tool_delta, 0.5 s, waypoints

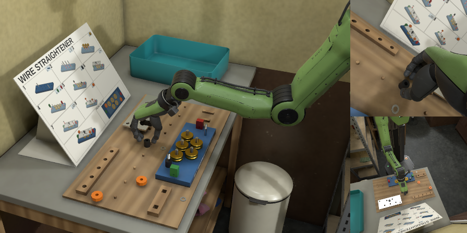R -70 769 1040, 0 100 0, -95 0 32, 28, tips 15 26 124, 23 68 125, 7 69 125, -10 40 66. Base. Camera 808, 1 55 83, 100 -2 0

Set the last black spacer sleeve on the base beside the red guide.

R500499508500500500501t500500500i500500500m500500500r500500499 B500500500
